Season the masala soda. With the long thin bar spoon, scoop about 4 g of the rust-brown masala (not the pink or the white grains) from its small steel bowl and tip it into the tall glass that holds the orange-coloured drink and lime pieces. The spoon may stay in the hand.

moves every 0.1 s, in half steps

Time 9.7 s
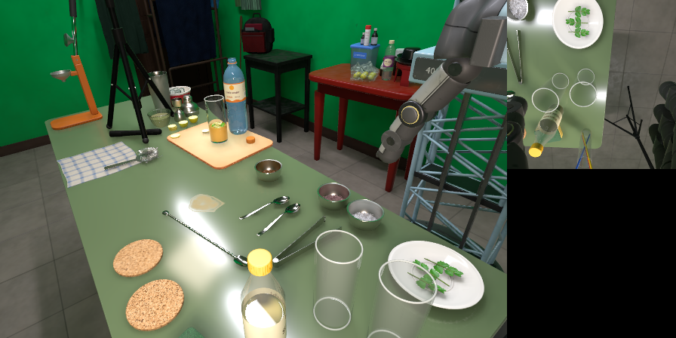C532 R552548316500600500558500418152t500408676i530590678m500590678r470590678e599419403

hold
Ri500503499r500503499
Ri500513494r500513494
Ri500520490r500520490
Ri500527483r500527483
R500500500i500521485r500521485
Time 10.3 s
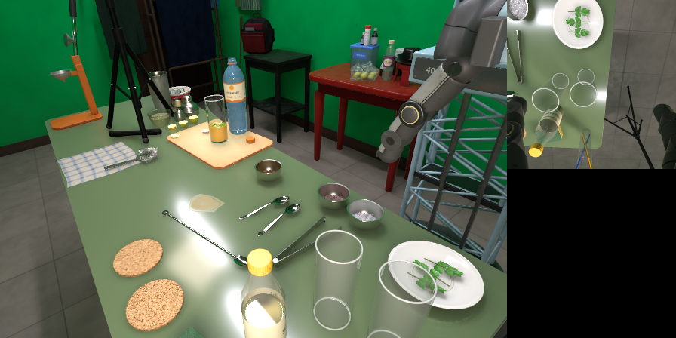C532 R552548316500600500558500418152t500407676i530615665m500590678r470615665e599419403

Ri500514489r500514489
Ri500507494r500507494
hold
hold
R496502513500502500500t500504500m500497500
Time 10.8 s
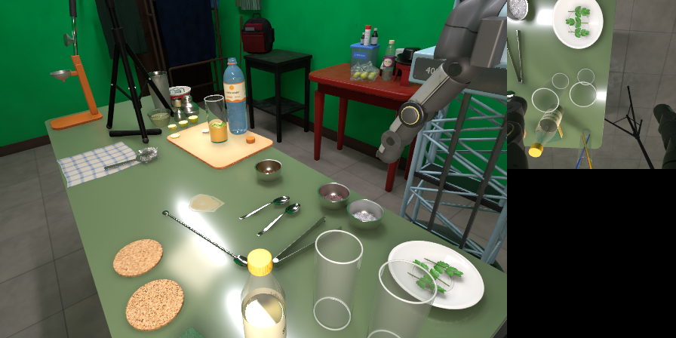C532 R552548316500600500558500418152t500408676i530625657m500590678r470625657e599419403

R488506530500504500500t500507500m500493500
R474514560498506500500t500510500m500490500
R461524593498510498500t500510499m500490499
R452528618498514498500t500509499m500490499
R446530629498514498500t500508500m500490500
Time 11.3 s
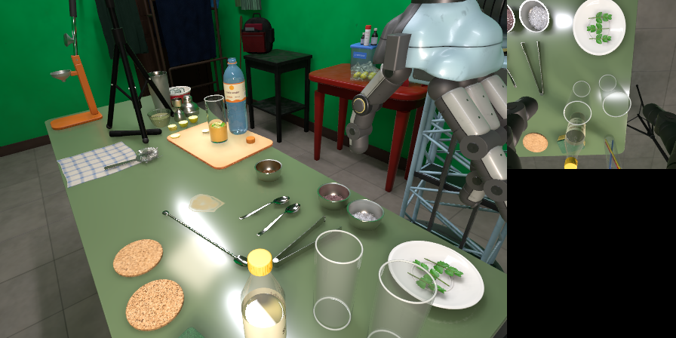C532 R544553337500600499550499414129t500422676i530625657m500574678r470625657e598415412

R446532629498514500500t500507500m500490500
R446534629498516500500t500506500m500489500
R446532629500516498500t500507500m500495500
R446530631500516498500t500507499m500495500
R444532631498514500500t500508499m500496500
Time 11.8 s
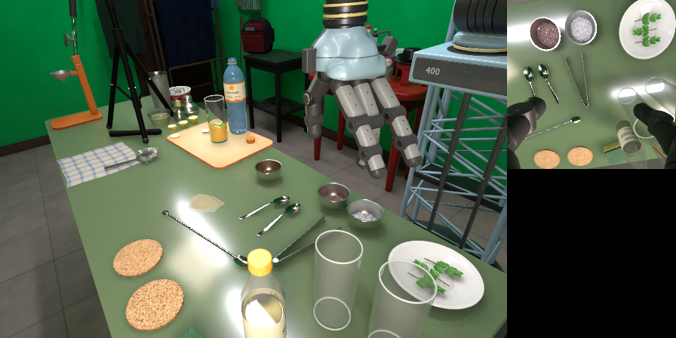C532 R530561371501600497538496408108t500432676i530625657m500563678r470625657e593412426

R446534631498514500500t500499500m500495500
R446534629500516498500t500506501i500495504m500483500r500495504
R448534627500516498500t500499500i500501500m500500501r500501500
R450538618498514500500t500504500i500501499m500504500r500501499
R455546610498512500500
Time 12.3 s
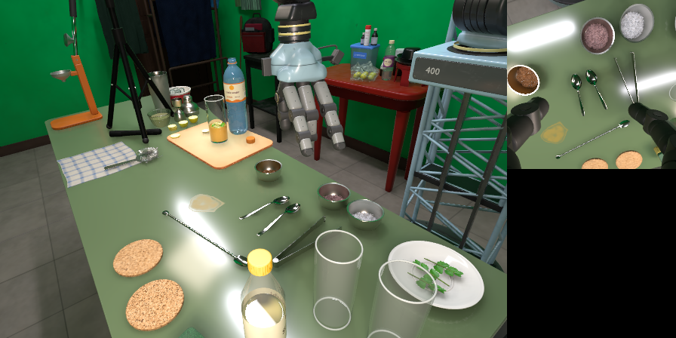C532 R517571403501600494526494404100t500435676i530624657m500559678r470624657e585413438

R459556597500508500500e453524523
R465564582500506500500e448530518
R468566573500506502500e444532520
R470568575500508502500
R470566573500508500500
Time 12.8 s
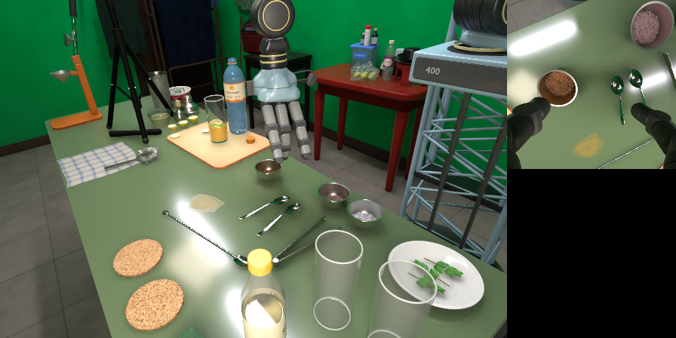C532 R509588425501600493519493402101t500436676i530624657m500560678r470624657e571421446

R472564569500506500500
R476552556500504500500
R484536541
R491518522500502502500
R497508508
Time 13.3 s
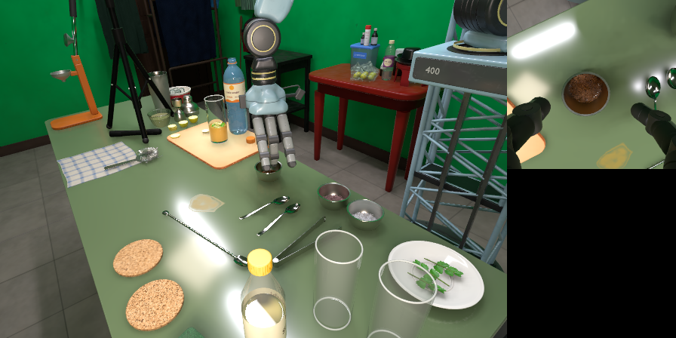C532 R504598436501600493517493402101t500436676i530624657m500560678r470624657e560429453

hold
hold
R500500500
R501512504m500499500
R501526506t500504500i500498502m500494500r500498502
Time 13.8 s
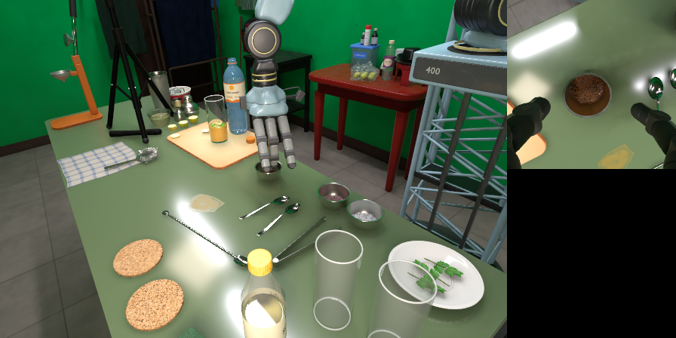C532 R504600436501600493516493402100t500437676i530624657m500560678r470624657e560429453

R501542506t500501500i500501500m500499500r500501500
R501552504t500504500m500498500
R501546504t500505500i500499501m500492500r500499501
R500534502t500500499i500499500m500499500r500499500
R500516500t500499500m500499500
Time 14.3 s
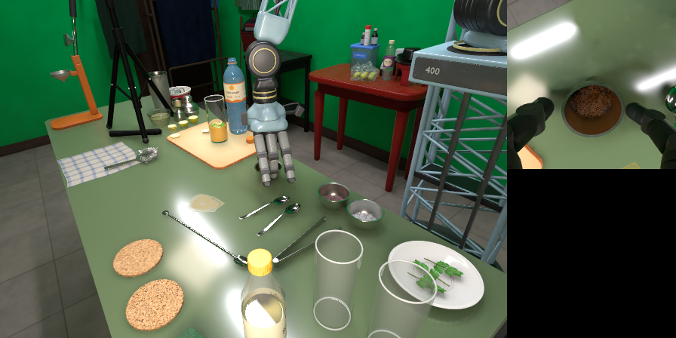C532 R504610437501600493517493402090t500440676i530623658m500554678r470623658e552436453

Rt500501500i500501499m500503500r500501499
Rt500501500
Rt500502500m500498500
Rt500504500m500495500
Rt500505500
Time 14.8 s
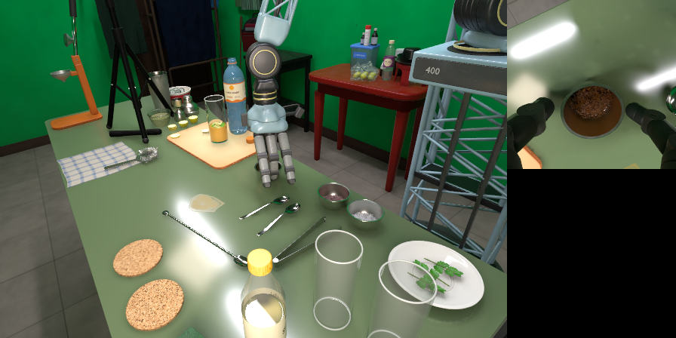C532 R504610437501600493517493402087t500442676i530625657m500553678r470625657e552437453

Rm500495500
Rt500504500m500495500
Rt500505500m500495499
Rt500505500m500495497
Rt500505500m500495495
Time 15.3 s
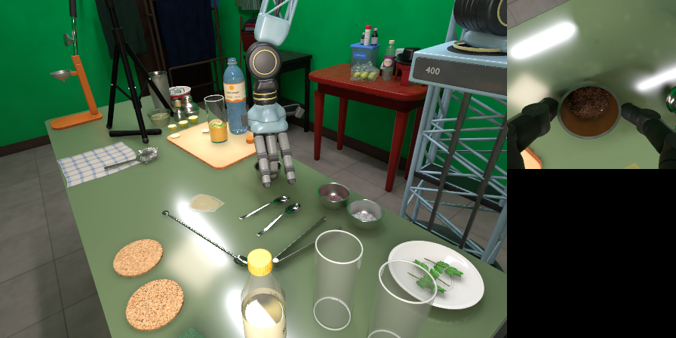C532 R504610437501600493517493402073t500448676i530625657m500545676r470625657e552437453

Rt500505498m500495493
Rt500502500m500496501
Rt500507500i500495504m500489502r500495504
Rt500512499i500493506m500482500r500493506
R500498500t500514499i500492506m500480497r500492506
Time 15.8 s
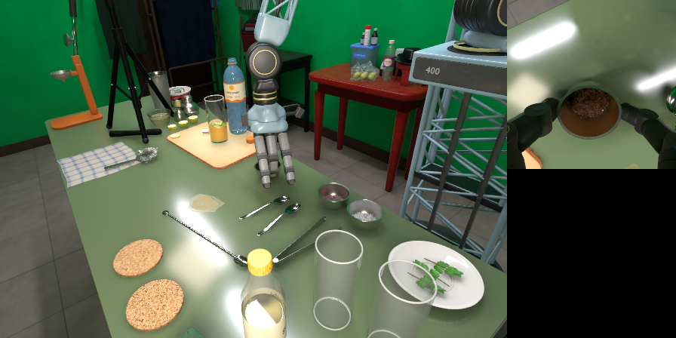C532 R504610437501600493517493402066t500452675i530620661m500541676r470620661e552437453

R500488500t500515498i500492506m500480493r500492506
R500474500i500492506r500492506
R502460500i500492505r500492505
R502454500i500492505m500482495r500492505
R500466500i500492505r500492505
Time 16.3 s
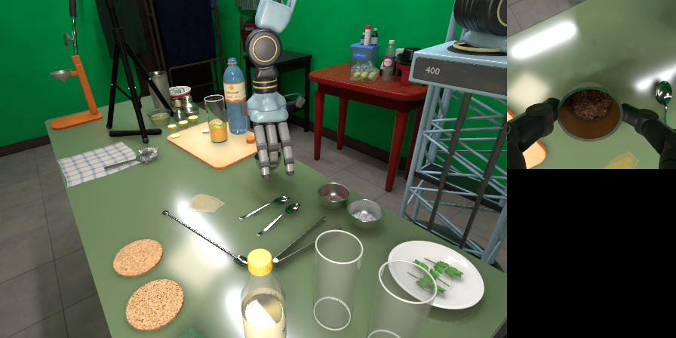C532 R504602437501600493517493402065t500453675i530607669m500541674r470607669e557432453

Ri500492505r500492505
Ri500492504r500492504
Ri500492504r500492504
Ri500493503r500493503
R508496497499504494500
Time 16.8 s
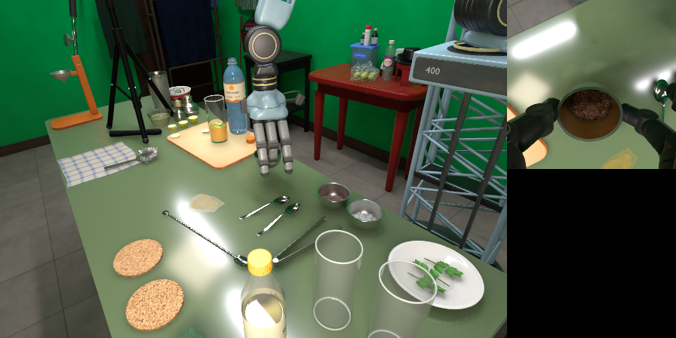C532 R504602437501600493516493402065t500453675i530596675m500541674r470596675e558431454

R519492493496510484500
R538482486491518469500
R560470479487528451500e487512524
R568460466481534438500e480520531
R568454454476538435500
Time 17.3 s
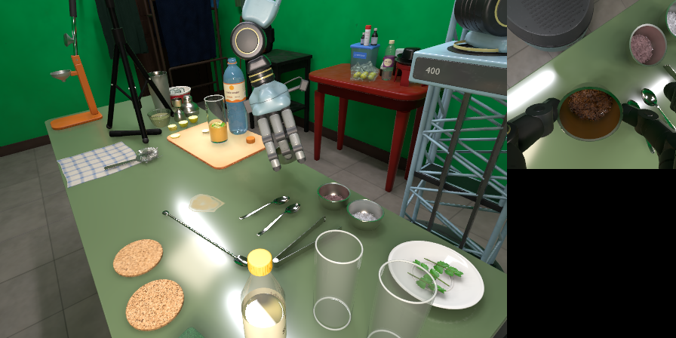C532 R518595431534592478489481402065t500453675i530595676m500541674r470595676e556433458

R559448447470538434500
R548442442464538436500
R534436439461538439500
R521428436457540442500
R507424440453538444500
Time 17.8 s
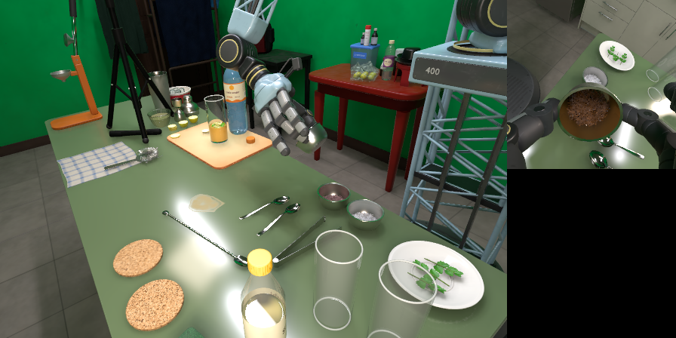C532 R528577414559552438445470422065t500453675i530595676m500541674r470595676e548442473

R494422446452538448500
R488434459458530460500
R490454475472520476500
R497486494491506493500
R506520511509494509500
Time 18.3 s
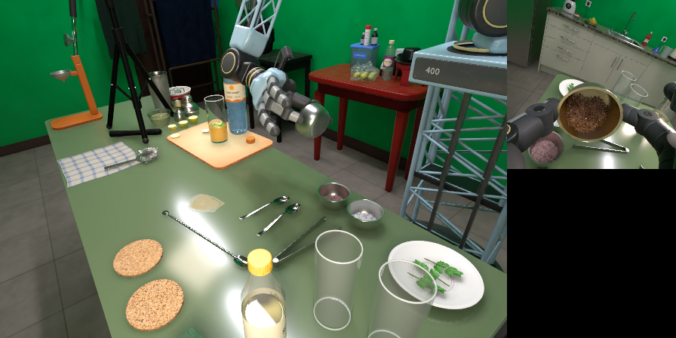C532 R526566407555524420427468440065t500453675i530595676m500541674r470595676e544450484

R510550529526480525500
R511572545538468539500
R502580554544462550500
R491578560544462554500m500483496e527450423
R476570560540464555500
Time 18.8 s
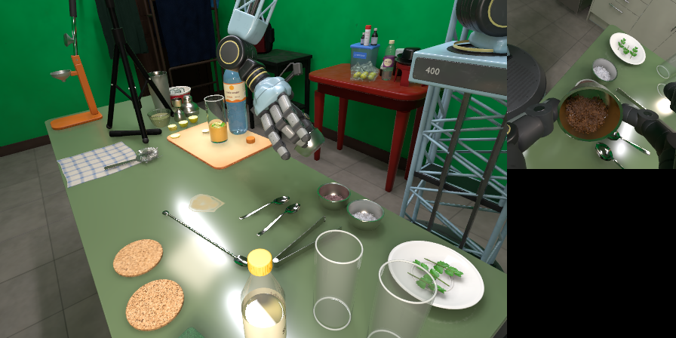C532 R527585420556567451459471413065t500453675i530594676m500541674r470595676e548443472

R468566555536466553500
R461564550530468552500
R458560543525470549500
R455552535521472547500
R451544527517474548500
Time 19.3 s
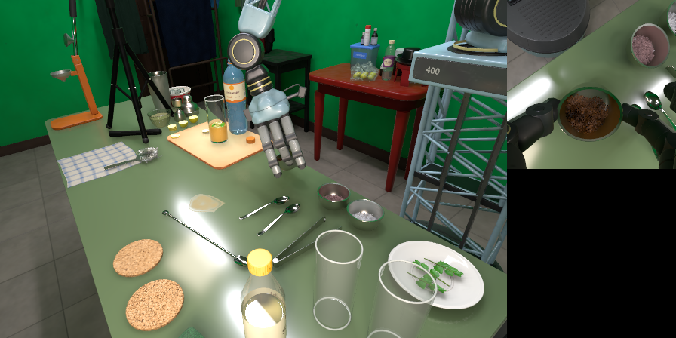C532 R516602432530593481494482402065t500453675i530594676m500541674r470595676e551437460

R451536523515474546500
R450530519513476545500
R456526515511480537500
R469522511508486527500
R482516505505492518500
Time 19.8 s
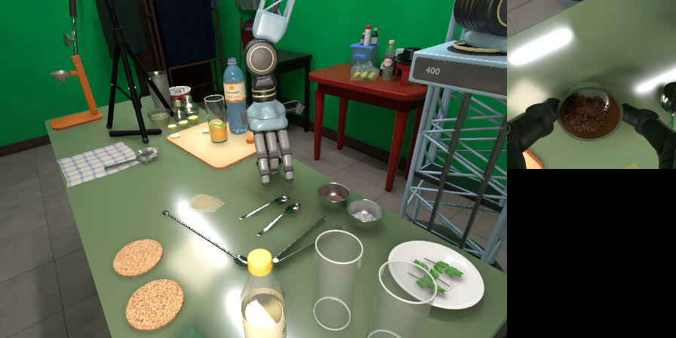C532 R505609437503600492515492401065t500453675i530594676m500541674r470595676e553436453

R492512503
R498506500t500506499m500491498
Rt500499500m500499500
Rm500500501
Rt500499501m500500502
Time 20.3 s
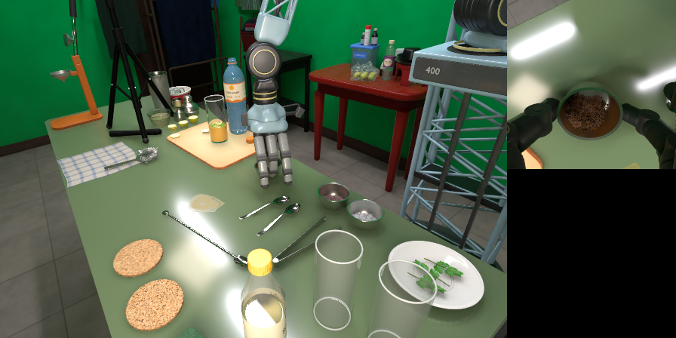C532 R504610437501600493516493401069t500451675i530594676m500543675r470595676e552437452

R500500500500498500500m500500503
Rt500499500i500502499m500501503r500502499
Rt500495500i500504498m500505502r500504498
Rt500490500i500516492m500510501r500516492
Rt500492500i500520489m500510500r500520489
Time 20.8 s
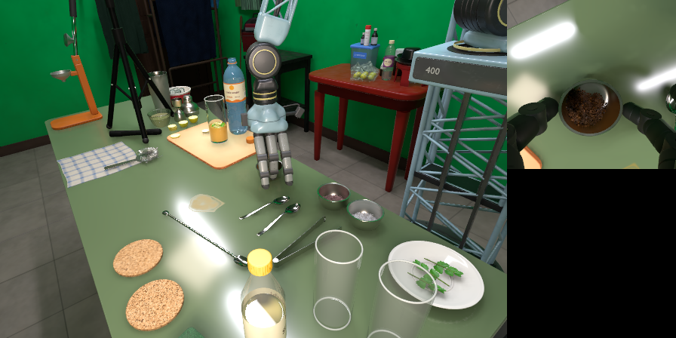C532 R504610437501600493517493402082t500445676i530605671m500550678r470605671e552437453

Rt500496500i500516490r500516490
Rt500499500i500514490r500514490
Ri500510492r500510492
Ri500507494r500507494
R500498500
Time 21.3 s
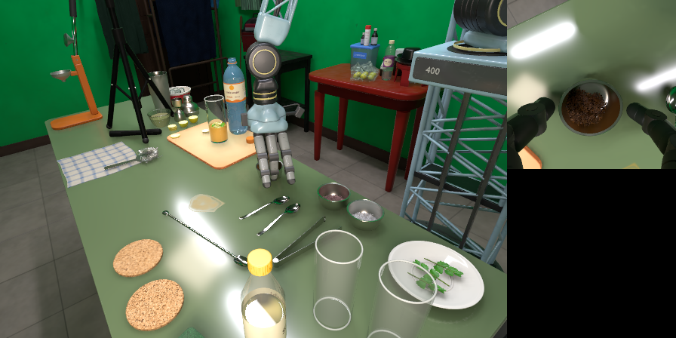C532 R504610437501600493517493402089t500442676i530623658m500555678r470623658e552437453

R500488500500502500500
R500474498500504500500t500501500i500501499m500498500r500501499
R495454491500516500500t500505500m500495500
R487438480500534500500t500508500m500491499
R475430465500558500500t500511495m500489494
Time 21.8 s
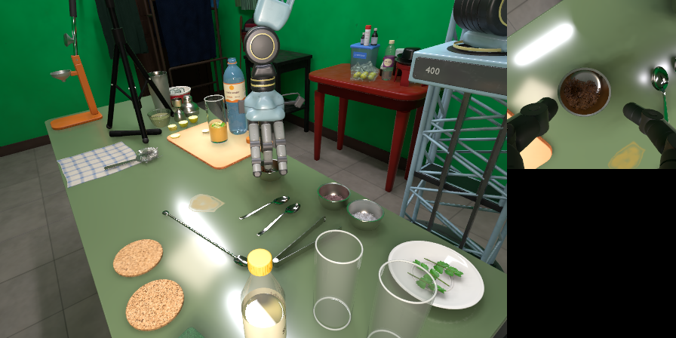C532 R502600434500600493499493400078t500447676i530624657m500548677r470624657e558431450

R469434454500578500500t500511491m500489489
R466450448500588500500t500511487m500490486
R467468450500592500500t500511486m500491488e528496413
R469484454500594500500t500510490m500490493e519508410
R469492456498592500500t500507494m500490497e516514413
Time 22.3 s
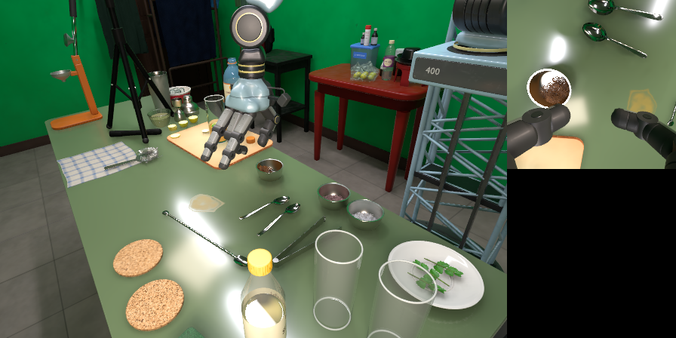C532 R493590422494600495427493432042t500465659i530624657m500531661r470624657e566428431

R472496460498590500500t500504497m500490499
R472496460500590502500t500503500m500495500
R472496460500588502500t500503501m500495500
R472496458500588502500t500505502
R470498460500588502500t500506501
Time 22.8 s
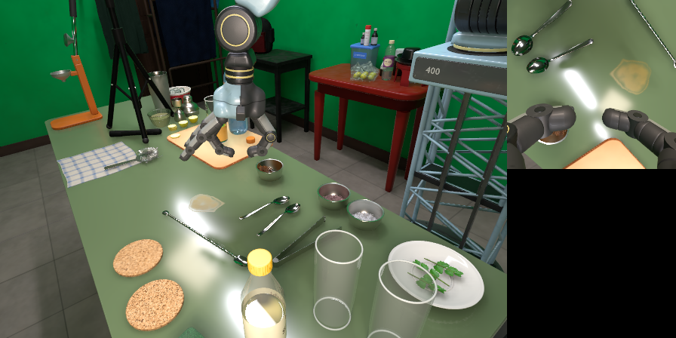C532 R486589412492600500401492507027t500471658i530624657m500522660r470624657e570434408

R472502460500586500500
R474506457500584500500t500504500
R470510458502584500500t500500499i500500501m500497499r500499501
R470512458502584500500t500499500m500499500r500501500e508570416
R470514458502584502500t500499500
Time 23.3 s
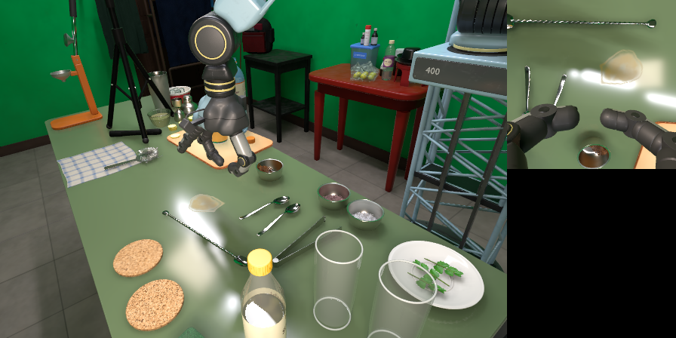C532 R478591401495600507433491574022t500474658i530624657m500520660r470625657e572448387

R470514458500584502500t500502500m500502500
R470512460500582502500m500501500
R470514460500582500500
R470514462500582500500i500501499
R470514462500580500500e487572466
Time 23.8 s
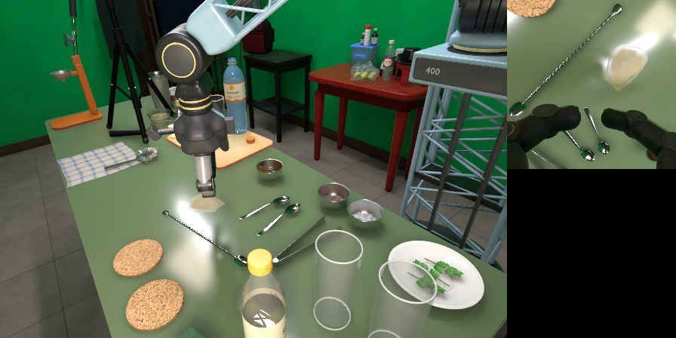C532 R470594391501600510502490600022t500476658i530624657m500521660r470625656e571467373

R470512462500580500500
R470514460500580500500
R473522466500576500500
R478536473500562500500
R485550480500542500500
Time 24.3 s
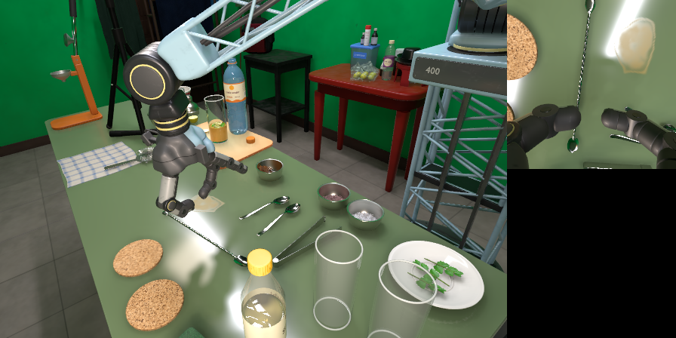C532 R464600382507599508561489579022t500476658i530625656m500521660r470625656e566484369

R492562489500520500500
R497562496500506502500e491542493
R500548500e495530495
R500528500e496516499
R500510502498500500500e498504500
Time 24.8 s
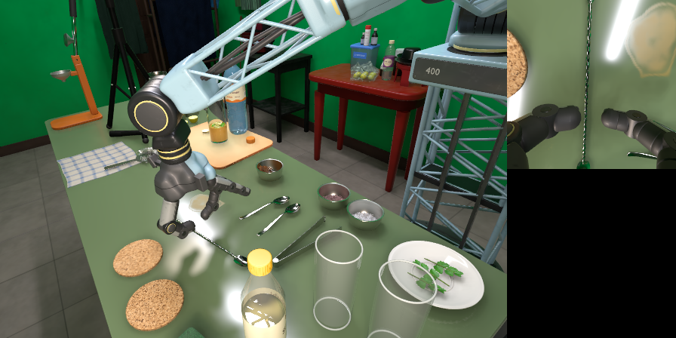C532 R463612381507599508565489575022t500476658i530625656m500521660r470625656e563493368

R500502502
hold
hold
R495506495504500497500
R490512489509500493500
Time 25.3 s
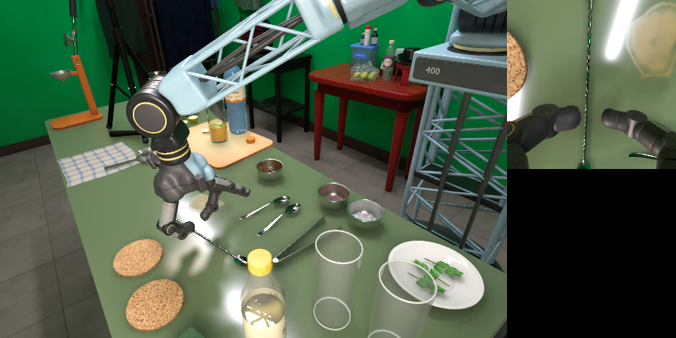C532 R462613380508599509565488575022t500476658i530625656m500521660r470625656e562494368

R493516491
R498516498
R502508502
hold
hold
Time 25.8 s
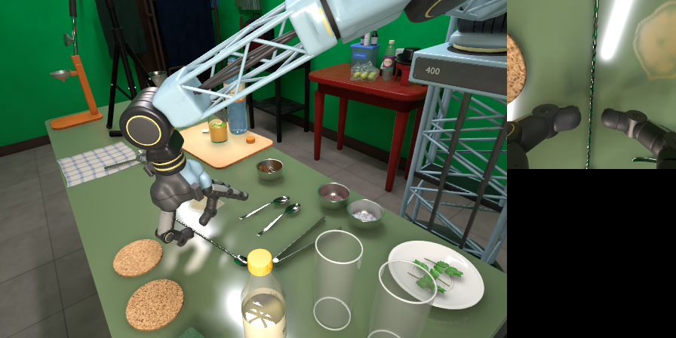C532 R462616380510599512565484574022t500476658i530625656m500521660r470625656e560499369

hold
hold
R500504500
R500510500
R500512500
